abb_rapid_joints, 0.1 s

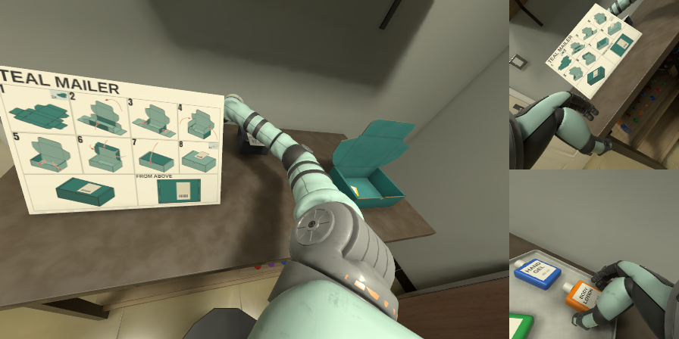R joints 46 67 -14 71 74 -62 72, 672 -510 27, 32 35 -88, 74 -67 0, 58, tips 13 4 104, 18 74 105, 4 74 105. L joints 48 88 -26 138 95 -56 32, 441 180 97, 11 -12 -99, -64 76 -16, 44, tips 13 -11 105, 18 -68 105, 3 -68 106. Torso joints 138. Base. Head -54 35. Camera 186 -72 447, 30 -66 -69, -78 -58 22
T_ROB_R: MoveAbsJ [45.6,67.5,-14.4,71.0,74.0,-62.1,72.4], vmax, fine, tool0;
T_ROB_R: g_MoveTo 57.8;
T_ROB_R: Set_thumb [13.1,3.9,104.4];
T_ROB_R: Set_index [17.6,74.3,105.4];
T_ROB_R: Set_middle [3.7,74.3,105.5];
T_ROB_L: MoveAbsJ [47.5,87.8,-25.5,137.8,95.4,-56.2,32.0], vmax, fine, tool0;
T_ROB_L: g_MoveTo 43.9;
T_ROB_L: Set_thumb [12.7,-11.1,104.7];
T_ROB_L: Set_index [18.0,-67.8,105.5];
T_ROB_L: Set_middle [3.4,-67.5,105.5];
Set_torso [137.7];
Set_base [0.0,0.0,0.0];
Set_head [-54.3,35.5];

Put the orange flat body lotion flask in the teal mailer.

T_ROB_R: MoveAbsJ [45.2,67.1,-14.5,70.8,73.4,-61.4,72.2], vmax, fine, tool0;
T_ROB_R: g_MoveTo 58.1;
T_ROB_R: Set_thumb [13.2,3.2,104.4];
T_ROB_R: Set_index [17.5,74.4,105.4];
T_ROB_R: Set_middle [3.7,74.4,105.5];
T_ROB_L: g_MoveTo 44.1;
T_ROB_L: Set_thumb [12.6,-11.0,104.7];
T_ROB_L: Set_index [18.0,-67.9,105.4];
Set_base [0.1,0.1,0.0];
Set_head [-54.2,35.5];
